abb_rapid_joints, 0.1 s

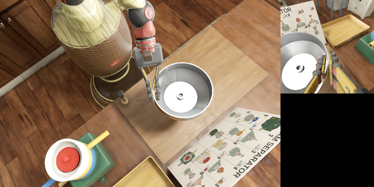R joints -19 -15 45 114 -92 31 -56, 551 16 252, 66 -31 -69, -41 -91 2, 7. Torso joints 190. Camera 764 -96 939, -34 10 -94, 54 83 -11
MoveAbsJ [-19.0,-14.6,45.1,113.9,-92.2,30.9,-55.9], vmax, fine, tool0;
g_MoveTo 6.9;
Set_torso [190.5];

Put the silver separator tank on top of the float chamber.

MoveAbsJ [-12.7,-16.8,41.0,117.5,-88.7,30.9,-59.8], vmax, fine, tool0;
g_MoveTo 0.1;
